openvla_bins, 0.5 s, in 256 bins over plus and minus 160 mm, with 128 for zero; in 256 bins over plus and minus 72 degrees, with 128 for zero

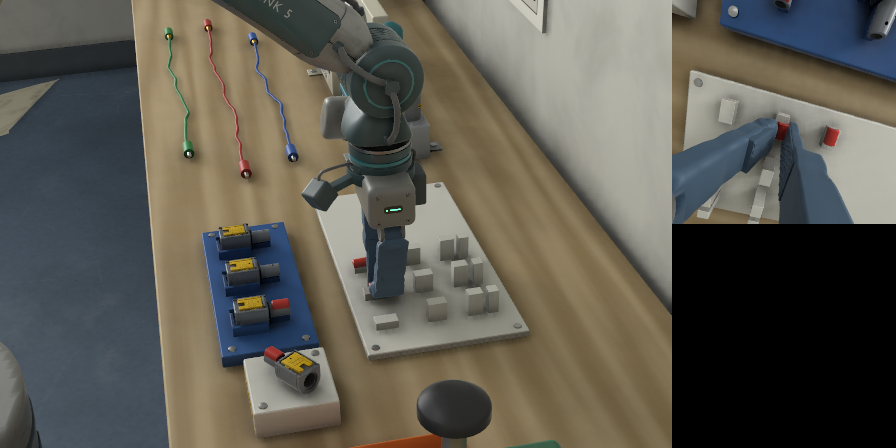R 51 63 1180, 4 86 51, -17 -50 85, 9. Base. Camera 681, -5 -86 -51

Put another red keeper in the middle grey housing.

118 107 119 131 129 129 23 128 128 128
